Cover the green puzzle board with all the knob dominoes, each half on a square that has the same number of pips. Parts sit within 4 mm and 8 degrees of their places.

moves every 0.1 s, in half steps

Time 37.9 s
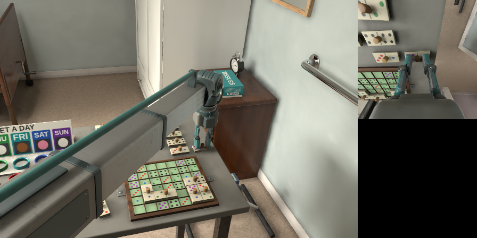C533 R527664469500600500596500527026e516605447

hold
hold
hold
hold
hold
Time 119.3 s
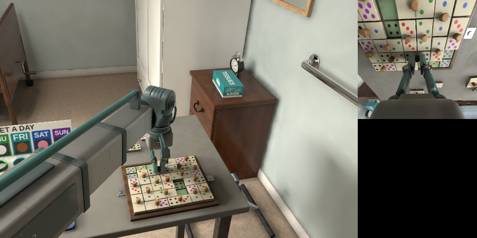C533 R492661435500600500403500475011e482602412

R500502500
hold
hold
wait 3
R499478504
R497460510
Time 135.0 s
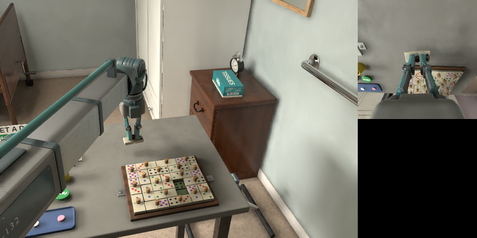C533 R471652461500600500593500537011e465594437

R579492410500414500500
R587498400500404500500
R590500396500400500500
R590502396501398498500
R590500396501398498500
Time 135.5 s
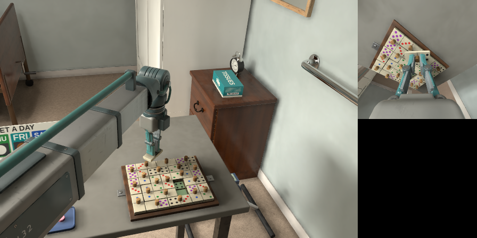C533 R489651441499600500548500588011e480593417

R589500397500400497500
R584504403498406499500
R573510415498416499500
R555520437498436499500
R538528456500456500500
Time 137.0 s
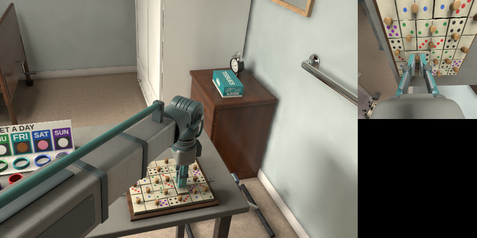C533 R508660418500600500475500597011e496600397

R502514501
R500510500500500500515
hold
hold
hold
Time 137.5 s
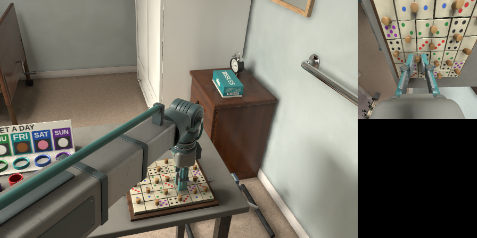C533 R508662418500600500475500597023e496602397

hold
hold
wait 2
R500478500
R500454497
R491424483
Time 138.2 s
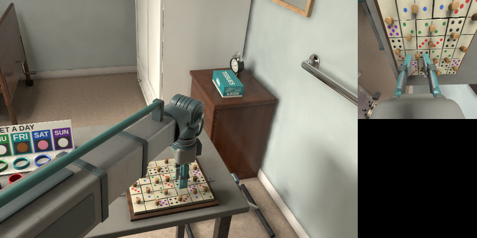C533 R508657418500600500475500597026e496599397

R480404464500500500540
R465394441500500500540
R457392428500500500540
R461406433500500500540
R469420450500500500540
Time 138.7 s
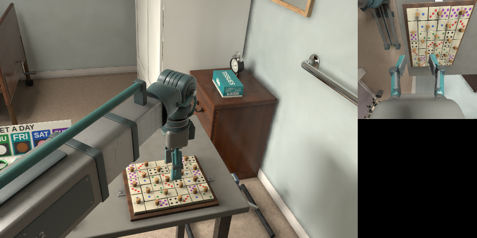C533 R502637407500600500475500597056e489581385

R482444471500500500540
R491464485
R498482496
hold
R500498500
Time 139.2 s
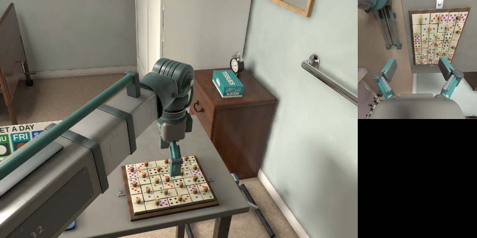C533 R499629403500600500475500597096e487575382

hold
hold
hold
hold
hold
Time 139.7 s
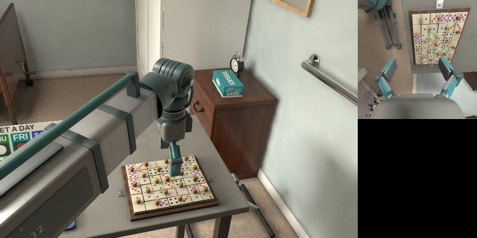C533 R499629403500600500475500597096e487575382

hold
hold
hold
hold
hold
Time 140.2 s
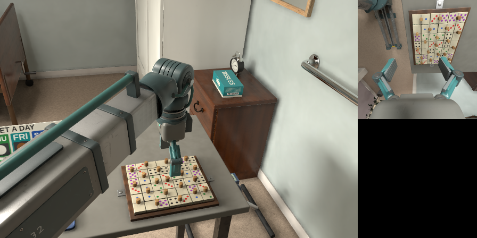C533 R499629403500600500475500597096e487575382

done
